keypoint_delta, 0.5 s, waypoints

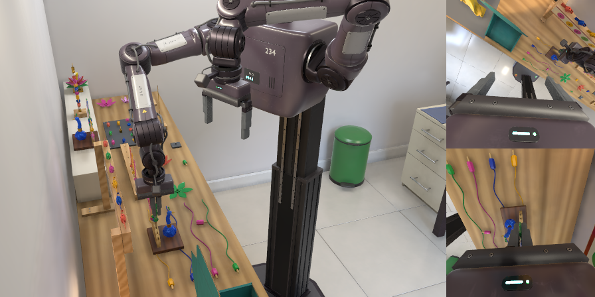R -208 910 1183, -1 100 3, -95 0 -30, 4. L 9 524 1020, 0 100 0, -73 0 68, 110. Base. Camera 1083, 0 50 87, 100 0 0

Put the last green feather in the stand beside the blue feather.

R500505501497500499505500501 L500500500500500499500500499 B500500500
